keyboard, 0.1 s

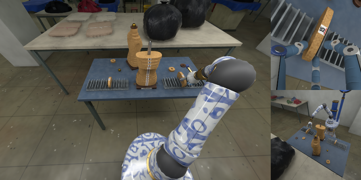R 403 561 599, -3 81 59, 100 0 5, 39, tips 0 -28 146, 24 14 146, -24 13 146. Base. Head -7 49. Camera 644, 0 75 66, 100 0 0

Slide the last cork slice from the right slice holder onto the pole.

> f3 w1
